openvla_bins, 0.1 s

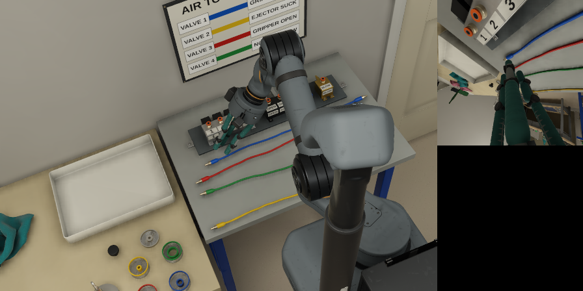R 13 1 1632, -42 68 59, 83 3 56, 28. Base. Camera 1403, -13 -57 -81

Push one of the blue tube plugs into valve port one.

124 133 134 127 127 127 55 128 128 128
